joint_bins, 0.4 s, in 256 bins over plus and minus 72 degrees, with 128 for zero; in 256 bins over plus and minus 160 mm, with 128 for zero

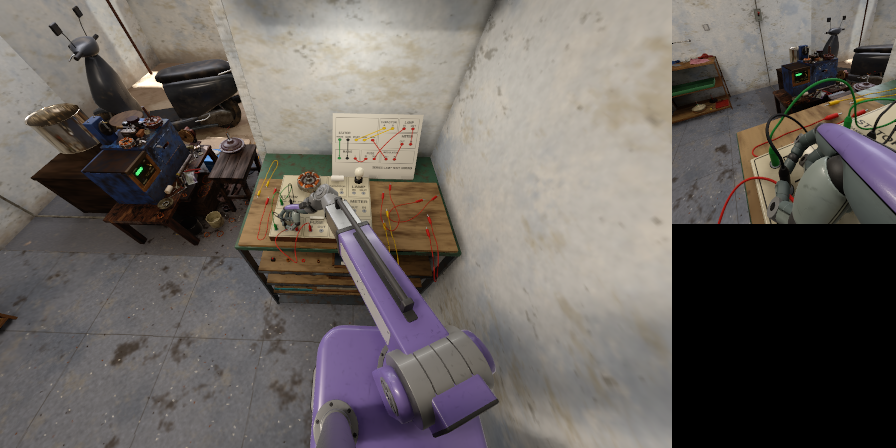R joints -23 78 107 51 -68 -27, 528 397 921, -56 38 -74, 64 76 -9, 0, tips 18 36 104, 21 58 104, 7 32 70, -8 28 64, -17 31 56. Torso joints 697. Base. Head 2 55. Camera 28 175 1666, 58 2 -82, 4 -100 0

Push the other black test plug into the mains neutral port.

128 128 128 128 128 128 0 128 132 125 128 124 125 128 128 128 128 128 128 128 128 128 128 128 128 128 128 128
